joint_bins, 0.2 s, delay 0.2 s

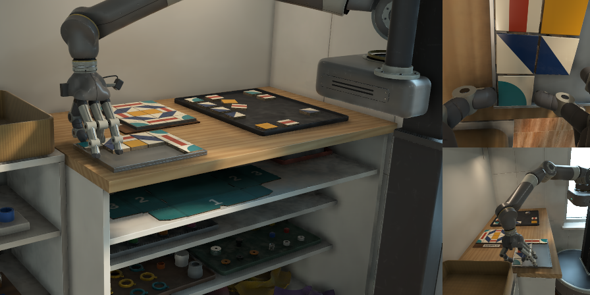R joints -32 75 32 49 -51 78 -144, 551 527 20, -10 1 -99, -99 3 10, 46, tips 0 -37 159, 30 95 176, 0 32 160, -30 96 176. Torso joints 766. Base. Camera -820 1243 498, 73 -61 -30, -63 -78 4

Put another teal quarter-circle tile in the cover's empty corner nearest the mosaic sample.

128 127 128 129 128 129 128 84 128 128 128 128 128 128 128 128 128 128 128 128 128 128 128 128
